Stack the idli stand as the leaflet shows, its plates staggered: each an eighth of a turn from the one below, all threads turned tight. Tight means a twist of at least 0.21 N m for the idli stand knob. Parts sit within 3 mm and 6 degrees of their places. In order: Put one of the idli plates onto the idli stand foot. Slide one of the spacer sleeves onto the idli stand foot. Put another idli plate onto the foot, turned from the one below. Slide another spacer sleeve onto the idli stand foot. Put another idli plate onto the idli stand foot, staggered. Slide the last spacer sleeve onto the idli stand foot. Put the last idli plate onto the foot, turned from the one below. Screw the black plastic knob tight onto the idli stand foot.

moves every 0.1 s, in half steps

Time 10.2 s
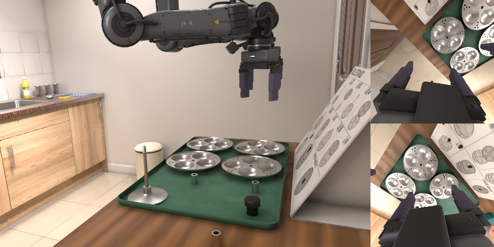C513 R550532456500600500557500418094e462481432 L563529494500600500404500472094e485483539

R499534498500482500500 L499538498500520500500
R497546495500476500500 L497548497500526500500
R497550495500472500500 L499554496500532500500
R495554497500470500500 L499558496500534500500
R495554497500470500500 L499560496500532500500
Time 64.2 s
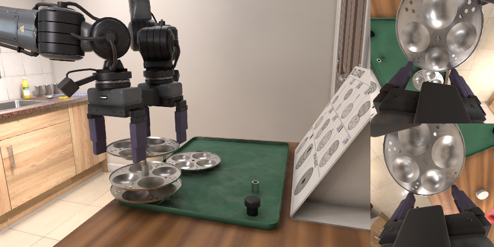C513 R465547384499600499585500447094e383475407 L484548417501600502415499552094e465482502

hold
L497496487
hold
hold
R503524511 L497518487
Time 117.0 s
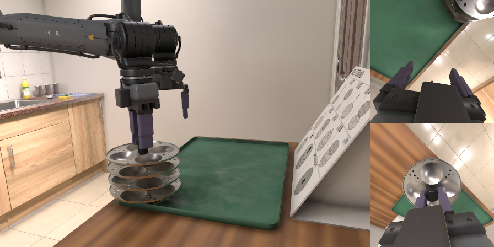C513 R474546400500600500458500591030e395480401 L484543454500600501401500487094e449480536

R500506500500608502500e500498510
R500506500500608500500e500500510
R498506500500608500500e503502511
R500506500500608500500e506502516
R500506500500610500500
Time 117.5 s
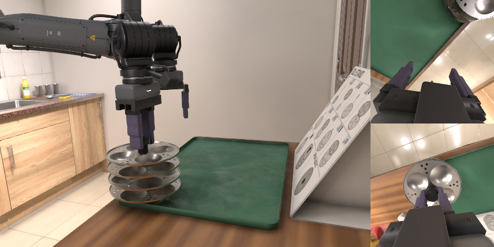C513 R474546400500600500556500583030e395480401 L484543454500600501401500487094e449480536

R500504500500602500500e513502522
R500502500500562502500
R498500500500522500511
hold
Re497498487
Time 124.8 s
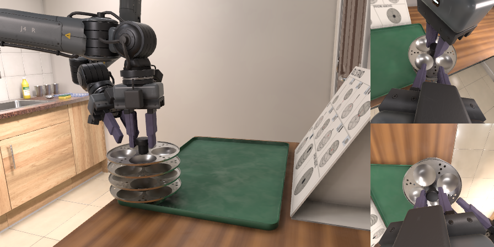C513 R474547400500600500401500516030e386477400 L464545413549562439422500437030e449482525

hold
hold
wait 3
L500502502
hold
hold
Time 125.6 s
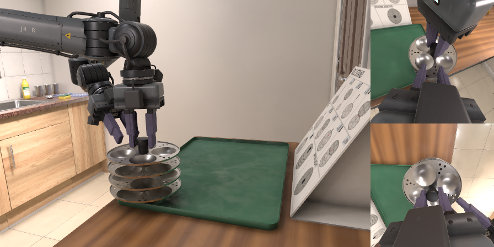C513 R474547400500600501401500516030e386477400 L464546413550562439422501437030e448482525

hold
L500508500
R498504500 L500514500
L500512500
R498504500500506502500 L500512500
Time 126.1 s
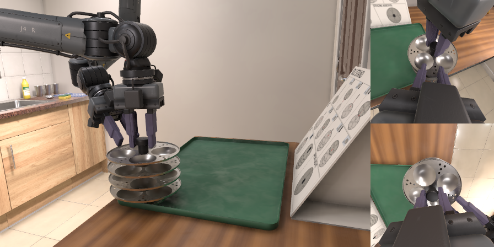C513 R474547401500600500401500516030e386477400 L464547413550561439422500437030e448482524

R498504500500528502500 L501512502
R498504500500552502500
R498504500500564502500
R498504500500566502500
R498502500500566502500
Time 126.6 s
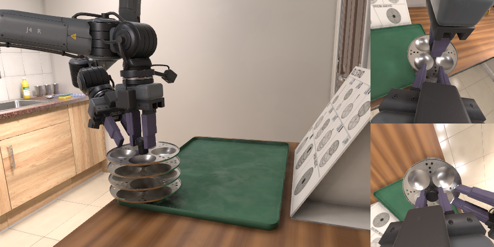C513 R474547400500600500422500562030e388478400 L464547412550561439422500437030e448482524

R500502500500568502500
R500502500500568500500
R500502500500566500500
R500502500500566500500
R502502500500566500500
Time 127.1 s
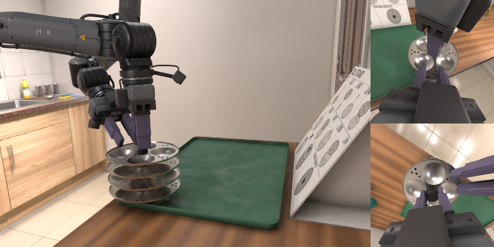C513 R474547401500600500472500596030e391479400 L464547413550561439422501437031e448482524

R502502500500566500500 L497510505
R502502500500564500500
R502502500500540500500
R502502500500516500500
hold
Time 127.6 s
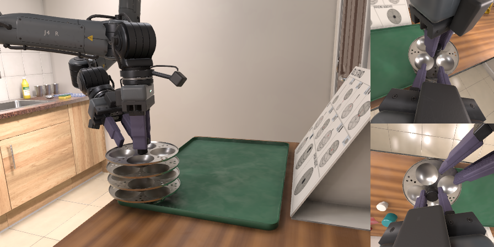C513 R474547400499600500507500600030e394480401 L465547413550561439422501437031e448482524

hold
R500500502500500500500
hold
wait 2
R500500500500500500530 L497506505
R500496500500500500540 L496502509503500505500
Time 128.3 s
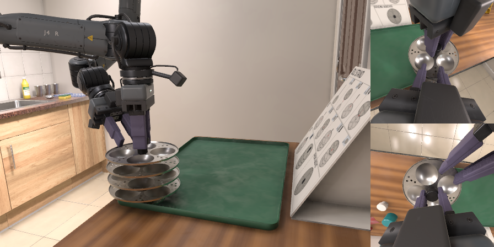C513 R474547401499600500507500600030e394480400 L465547413550561439422501437030e448482524

R502476500500502500540e497500452 L490488524508500508500
R505452497500504498540e505494404 L486472542514500512540
R508434485499502498540e516488378 L482460557519500515540
R498432485500500500540 L484446558518498517540
R488436474500500502538 L482450555519498515540
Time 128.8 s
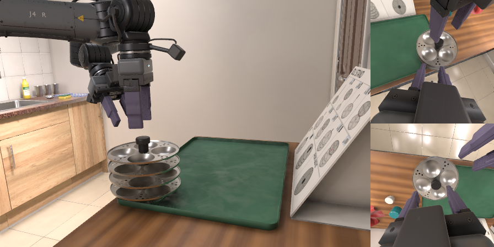C513 R474532399500600500509500600077e396477377 L460537425542575448422500437041e447481534

R482444465 L485458546516500512540
R485456461 L492474525508500508540
R489468470 L498492510503500503531
R494484484 L500500502
R498496493
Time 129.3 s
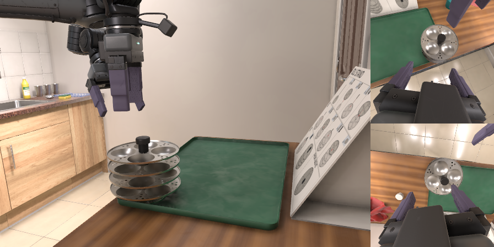C513 R470523391500600500509500600094e395472365 L459532430538579453422500438094e445479537

hold
hold
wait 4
L500500498
hold
hold
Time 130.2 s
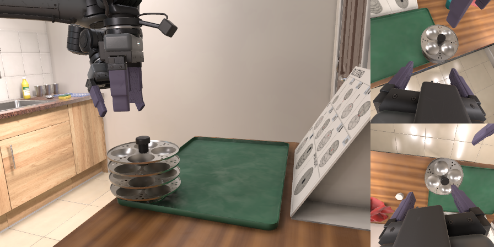C513 R470523391500600500509500600094e395472365 L459532430538579453422500438094e445480537

hold
hold
hold
hold
hold
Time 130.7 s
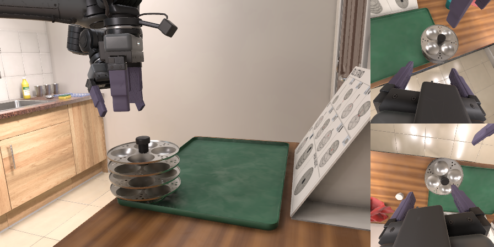C513 R470523391500600500509500600094e395472365 L459532430538579453422500438094e445480537

done
